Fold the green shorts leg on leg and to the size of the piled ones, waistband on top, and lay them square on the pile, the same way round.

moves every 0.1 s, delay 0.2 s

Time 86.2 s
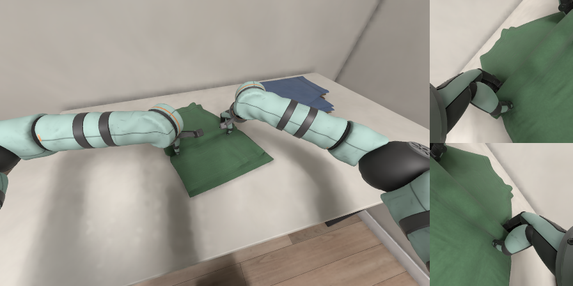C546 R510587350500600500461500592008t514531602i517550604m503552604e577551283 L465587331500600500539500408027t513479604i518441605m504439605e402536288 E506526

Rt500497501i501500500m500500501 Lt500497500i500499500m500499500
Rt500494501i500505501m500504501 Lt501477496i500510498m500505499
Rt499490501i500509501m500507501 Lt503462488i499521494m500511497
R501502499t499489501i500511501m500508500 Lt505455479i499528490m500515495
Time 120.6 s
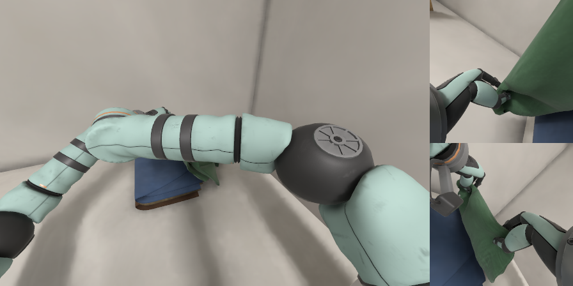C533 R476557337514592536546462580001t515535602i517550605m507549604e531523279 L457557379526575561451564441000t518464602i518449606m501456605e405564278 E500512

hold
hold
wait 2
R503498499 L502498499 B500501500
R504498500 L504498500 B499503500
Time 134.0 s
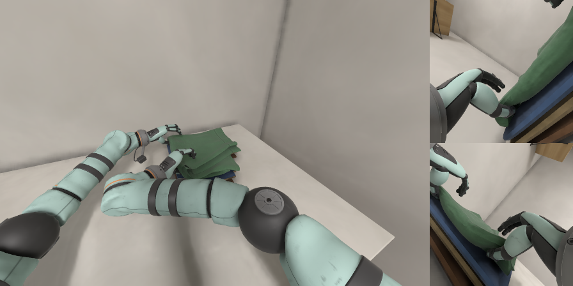C532 R478575340537571560548430553044t512511605i518567606m503568605e522550279 L460575382551567555439573468044t512489605i518433605m503432605e412569280 E500512

R502498497
B496505500
B487515500
B477526500
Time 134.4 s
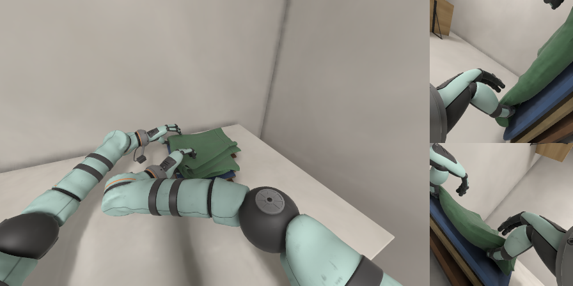C533 R478575340537571560548430553044t512511605i518567606m503568605e522550279 L460575382551567555439572468044t512489605i518433605m503432605e412569280 E500512

B471532500
B472531500
L501499498 B480523501
B491510501
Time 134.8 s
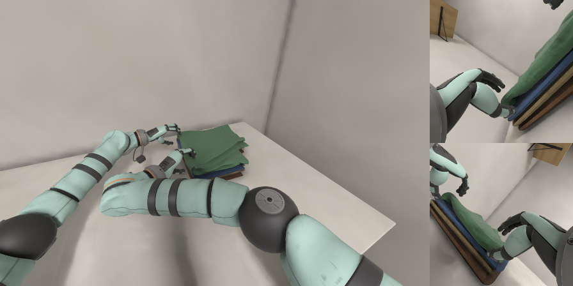C532 R478575340537570561548430553044t512511605i518567606m503568605e524550281 L460574381551566555439573468044t512489605i518433605m503432605e413569282 E500512

hold
hold
hold
hold
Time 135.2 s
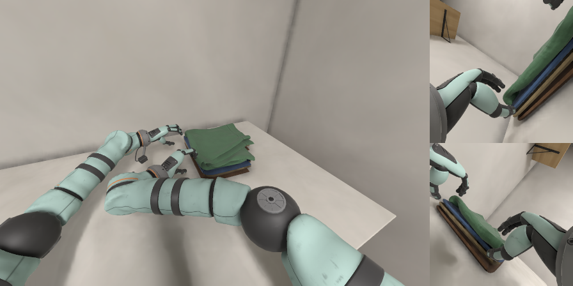C533 R479576341537571560548430553044t512511605i518567606m503568605e522550279 L460575382550567554439572468044t512489605i518433605m503432605e413569280 E500512

hold
hold
hold
hold
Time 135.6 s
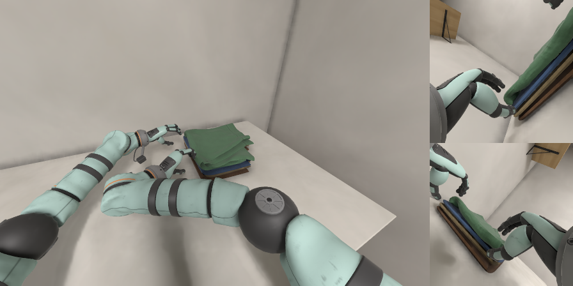C532 R478575340537571560548430553044t512511605i518567606m503568605e522550279 L460575382551567555439573468044t512489605i518433605m503432605e412570280 E500512

hold
R501490494499498501500t500499500i500502500m500501500 L499491494t500502500i500498500m500499500
R502482491498497501500t500498500m500502500 L498485492m500498500
R503479490497496502500t500497500i500503500m500503500 L497482491t500503500i500497500m500497500
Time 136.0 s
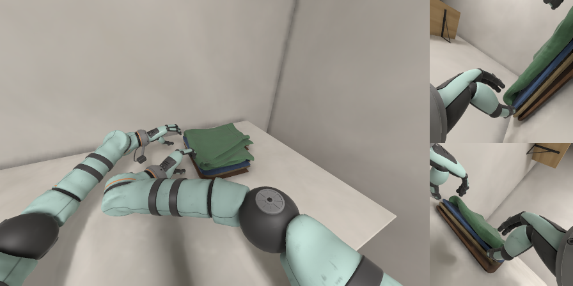C533 R478575340537571560548430553044t512511605i518567606m503568605e522550279 L460575381551567555439573468044t512489605i518433605m503432605e412569280 E500512

R503478490496496502500e512498506 L497481490
R504477490496496502500t500497500i500503500m500503500e512503505 L497480488t501503500i500497500m500497500
R505478491496495502500t500497500i500503500 L496481487
R507478490496494502500t500496500i500504500m500503500 L494481486499499500500t500504500i500496500m500497500
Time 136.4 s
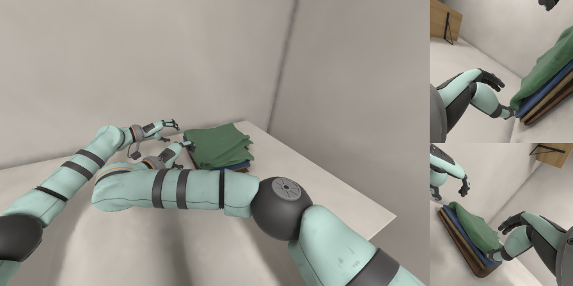C533 R478566337531575558546435560049t512509605i518570606m503570605e527547281 L458568378550567555439572468049t512491605i518430605m503430605e407567278 E500512

R508480489495494502500m500503500e517483507 L494483485497497501500i500498500
R511481489495494501500t500497500i500503500m500503500e520476506 L494483484495496502500t500504500i500497500m500496500
R512481489495493500500t500496500i500503500m500504500e522478505 L494482483494495502500i500498500
R514480489495492500500i500503500e523481504 L494481481494494502500t500503500i500497500m500497500
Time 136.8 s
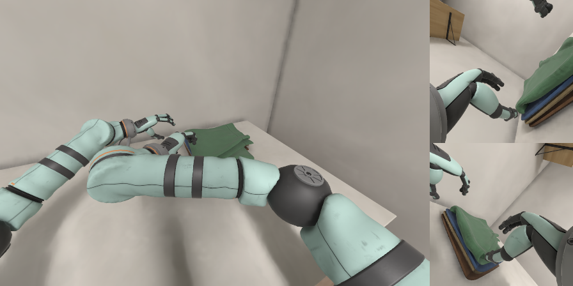C533 R480558334523580556542440568056t512505605i518574606m503574605e534543284 L455561372548569554439571463056t513495605i518427605m503427605e399563274 E500512

R515481490494492500500t500496500i500503500m501504500e524483503 L493483479493494502500t500503500i500497500m500497500
R516481491494492500500e525485502 L492482479493494502500t500503500i500496500m501497500
R518482492494492500500t500497500i500503500m500503500e527488502 L491483479493494502500t500503500
R520482493493492500500m500502500e528489501 L491484478493494502500t500503500i500497500m500497500
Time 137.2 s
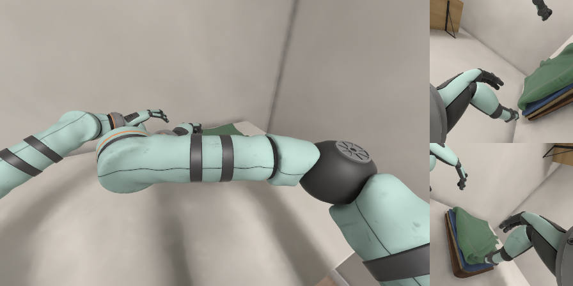C532 R486550330516584552533446578064t512501605i518577606m503578605e544533286 L451554365541576551441565451062t513498605i518423605m503423605e389552268 E500512

R521483493493492501500t500497500i500504500m500503500e529488499 L491484477492494502500t500503500i500497500m500497500
R522484493494492500500e531490498 L491484476493494502500t500503500m500497500
R524485494494492500500t501497500i500503500m500503500e530492497 L491486475493494503500t500503500i500497500m500497500
R525487495494492500500 L491488476493494503500m500497500
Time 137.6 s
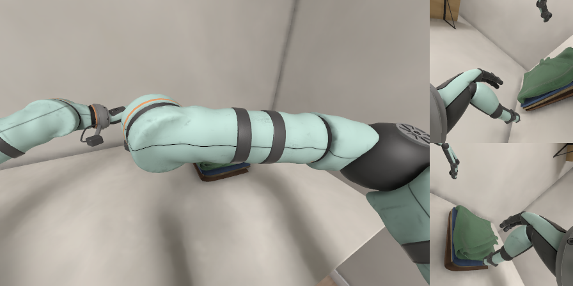C532 R494544327510589545523454586071t512498605i518581606m504581605e557526285 L446548355534582546445557439070t513502605i518419605m503420605e382540260 E500512

R525487496495492500500t500497500i500503500m500503500 L491488476493494502500t500503500i500497500m500497500
R526490497494493500500 L491490476493494502500m500497500
R526491497494493500500t500497500i500503500m500504500 L490491476494495502500t500503500i500497500m500497500
R526492497495493500500 L491492477494495502500
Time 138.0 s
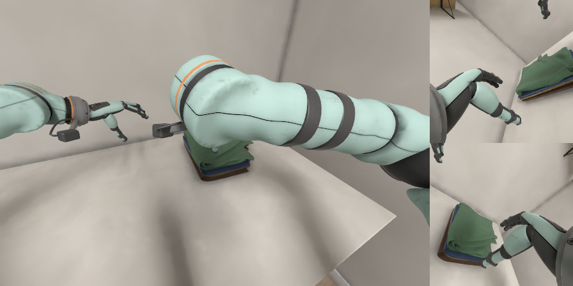C532 R504538325505592538511461592077t513494605i518585606m504583606e571524284 L441543344526587541449548429077t512505605i518416605m504416605e378532251 E500512

R526493497496494500500t500497499i500502499m500503499 L491493477494495502500t500503499i500498499m500497500
R526495498496494500500 L492495478494496502500
R524497499496495500500t500497499i500504499m500503500 L492496480495496501500i500498499m500497500
R523497499496495500500e519513495 L492496481496496501500t501502499i500497499
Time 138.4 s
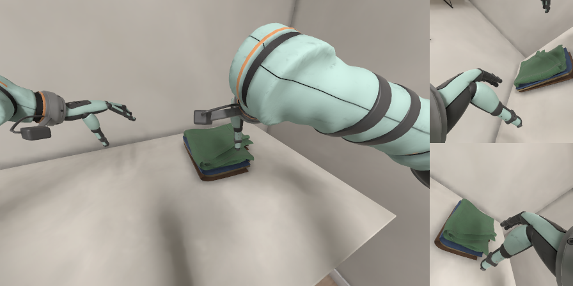C532 R515536324501595532502468595081t513492604i518585606m504587605e583526281 L436541335520591535454541421081t512508604i518414605m503413605e375528243 E500512

R520497499496496500500e515512496 L493497483496497502500m500498500
R512498499498498500500i500503499 L497498489
R504499499 Lt500501500
R501499499
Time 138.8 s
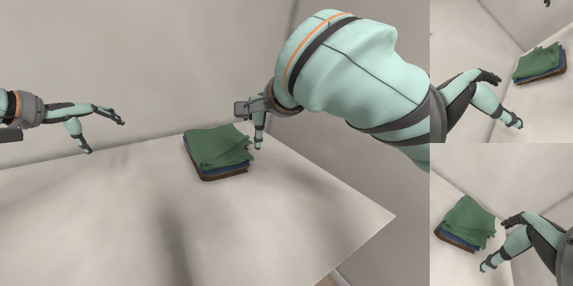C532 R524535324499597526495474596081t513490603i518588605m503590605e592531279 L432541327517594531457535416081t513510603i518411604m503411605e373526237 E500512

hold
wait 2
R500498499
R500499500
hold
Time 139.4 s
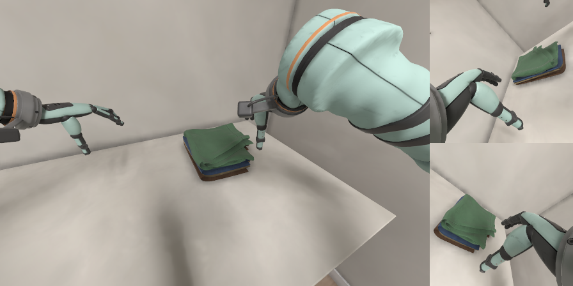C532 R524536324499597526495474596081t513490603i518589604m503590605e593531278 L432541327517594530457534416081t513511603i518411604m503411605e373526236 E500512

hold
R500498498
hold
hold
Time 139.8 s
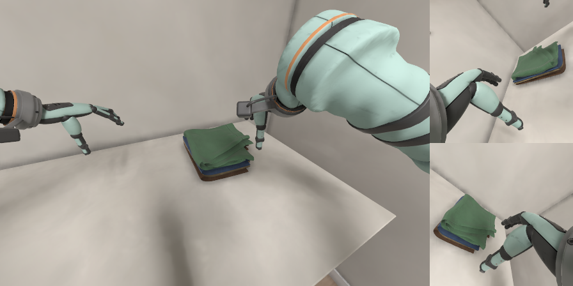C532 R524536325499597526495474596081t513490603i518589604m503590605e593531278 L432541327517594530457534416081t513511603i518411604m503411605e373526236 E500512

hold
hold
hold
hold
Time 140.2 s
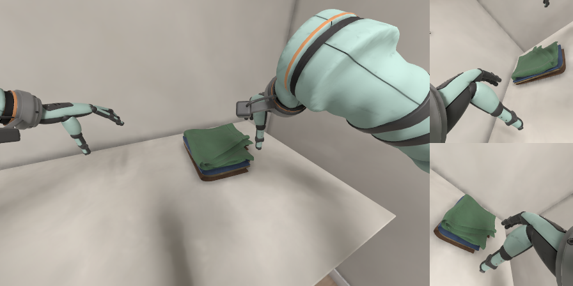C532 R524536324499597526495474596081t513490603i518589604m503590605e593531278 L432541327517594530457534416081t513511603i518411604m503411605e373526236 E500512

hold
hold
hold
hold
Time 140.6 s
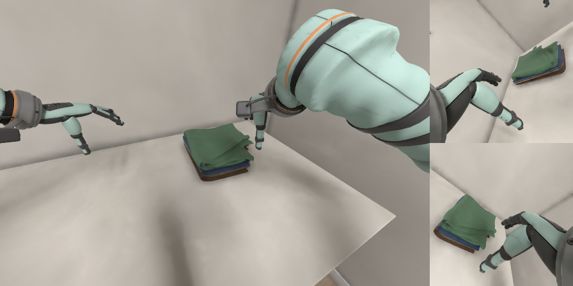C532 R524536324499597526495474596081t513490603i518589604m503590605e592531278 L432541327517594530457534416081t513511603i518411604m503411605e373526236 E500512

done
